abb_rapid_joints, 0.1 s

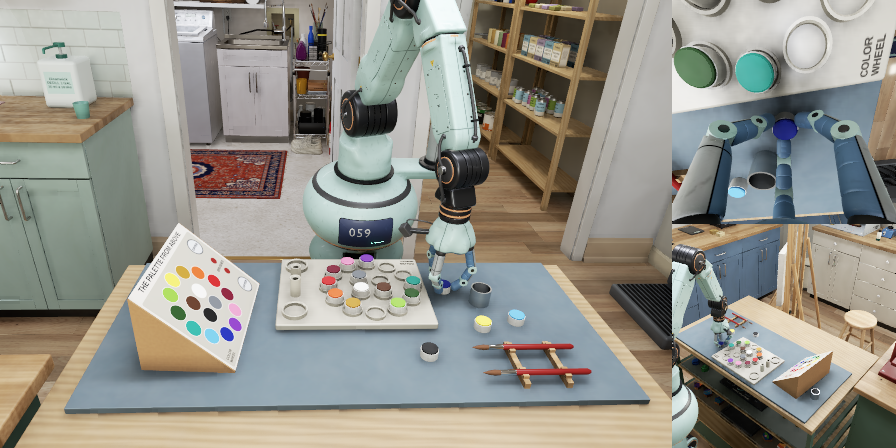R joints -17 26 119 -5 27 -118, 392 120 33, 1 0 -100, -76 65 -1, 27, tips 0 -20 146, 19 11 146, -19 11 146. Torso joints 285. Base. Camera 1213 -171 591, -89 7 -45, 6 100 3
MoveAbsJ [-16.5,26.3,119.4,-5.3,27.0,-118.1], vmax, fine, tool0;
g_MoveTo 26.9;
Set_thumb [0.0,-20.4,146.4];
Set_index [19.5,11.2,146.4];
Set_middle [-18.7,10.7,146.3];
Set_torso [285.4];
Set_base [0.0,0.0,0.0];

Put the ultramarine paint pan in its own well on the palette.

g_MoveTo 10.7;
Set_thumb [0.0,-8.6,141.3];
Set_index [3.5,2.2,138.4];
Set_middle [-3.7,1.7,138.3];
Set_base [-0.1,-0.2,0.0];
